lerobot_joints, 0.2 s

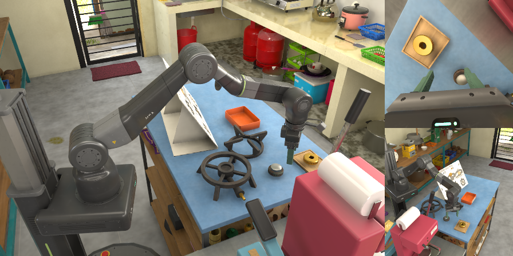R joints -13 65 44 -2 69 40, 762 88 76, 4 -2 -100, -44 -90 0, 76. Torso joints 529. Base. Camera 374 -816 839, 2 82 -57, 100 -5 -3
{"j1.pos": -13.0, "j2.pos": 64.6, "j3.pos": 43.8, "j4.pos": -1.9, "j5.pos": 69.5, "j6.pos": 39.6, "grip.pos": 69, "t1.pos": 528.9, "forward.pos": 0.0, "left.pos": 0.0, "turn_left.pos": 0.0}

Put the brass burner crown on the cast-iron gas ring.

{"j1.pos": -13.8, "j2.pos": 71.0, "j3.pos": 29.5, "j4.pos": -3.9, "j5.pos": 74.9, "j6.pos": 40.6, "grip.pos": 69, "t1.pos": 528.9, "forward.pos": -0.1, "left.pos": 0.0, "turn_left.pos": 0.0}
